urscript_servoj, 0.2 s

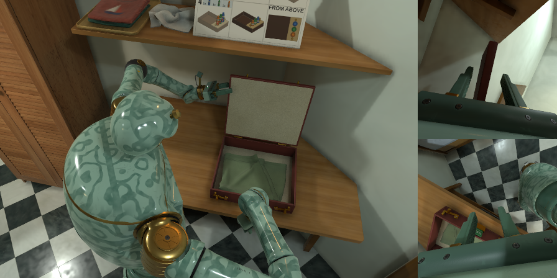R joints 81 44 -97 128 92 -98 17, 377 -154 191, 18 2 -98, -97 -15 -18, 41. L joints 77 78 -112 86 -93 -73 49, 526 432 342, 81 -48 33, -55 -81 18, 54. Torso joints 396. Base. Camera 45 -524 1184, 24 62 -75, 93 -36 1
servoj([1.4219, 0.7748, -1.6857, 2.2281, 1.6094, -1.7091, 0.3041]) # right
rq_move(161) # right
servoj([1.3370, 1.3558, -1.9541, 1.5039, -1.6303, -1.2806, 0.8581]) # left
rq_move(131) # left
set_torso([0.396])
set_base([0.000, 0.000, 0.0000])

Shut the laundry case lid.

servoj([1.4215, 0.7748, -1.6855, 2.2276, 1.6094, -1.7085, 0.3032]) # right
servoj([1.3484, 1.3330, -1.9432, 1.4915, -1.6331, -1.2495, 0.8504]) # left
rq_move(140) # left
set_base([0.000, 0.000, 0.0001])
